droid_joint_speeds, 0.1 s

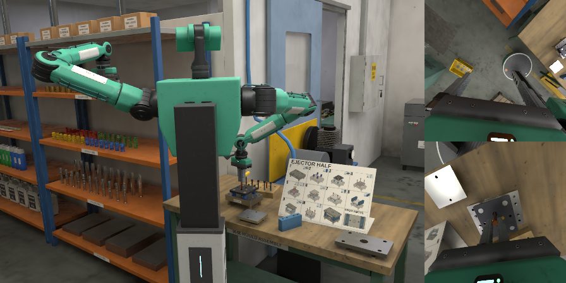R joints 82 35 -122 115 -114 60 -49, 432 -144 151, 0 0 -100, 68 74 0, 12. L joints 42 123 -18 120 125 -100 16, 301 504 642, 0 0 -100, 0 -100 0, 110. Torso joints 867. Base. Camera -1424 -196 773, 97 11 -22, 10 -99 -4

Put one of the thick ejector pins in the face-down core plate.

[-0.05, -0.01, -0.01, -0.04, -0.04, -0.03, 0.00, 1.00, 0.00, 0.00, 0.00, 0.00, 0.00, 0.00, 0.00, 0.00, 0.000, 0.000, 0.000, 0.00]
